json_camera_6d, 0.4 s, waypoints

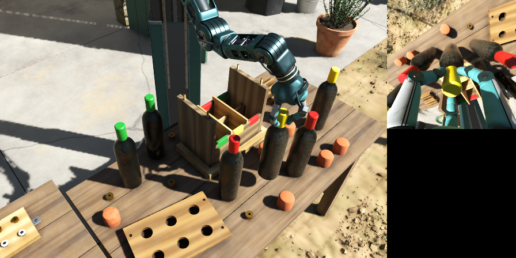R 269 -30 1009, 0 70 72, -95 -22 22, 26, tips 0 -20 152, 18 11 152, -19 11 153. Base. Camera 1037, 0 -70 -72
{"arm": {"position": [0.269, -0.030, 1.009], "rotation": [-0.316, 0.681, -0.661, -0.949, -0.224, 0.223], "gripper": 0.026, "thumb": [0.000, -0.020, 0.152], "index": [0.018, 0.011, 0.152], "middle": [-0.019, 0.011, 0.153]}, "base": [0.000, 0.000, 0.000]}

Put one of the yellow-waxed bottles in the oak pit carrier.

{"arm": {"position": [0.268, -0.035, 1.008], "rotation": [-0.316, 0.679, -0.662, -0.949, -0.223, 0.225], "gripper": 0.011, "thumb": [0.000, 0.003, 0.139], "index": [-0.011, -0.006, 0.132], "middle": [0.012, -0.007, 0.131]}, "base": [0.000, 0.000, 0.000]}
